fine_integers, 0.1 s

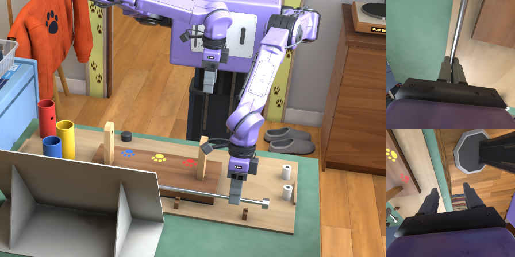R 308 -16 191, -1 0 -100, -100 3 1, 60. L 687 100 68, 19 -1 -98, -98 5 -19, 9. Base. Camera 1998 94 1066, -85 -7 -52, -13 99 7
30765,-1608,19078,21843,-22478,-13,5975,68654,9978,6819,-20720,21692,-2055,902,0,0,0

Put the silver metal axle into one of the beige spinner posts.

30782,-1611,20066,21845,-22481,-10,5975,68607,9899,8201,-20730,21690,-2076,0,10,1,0
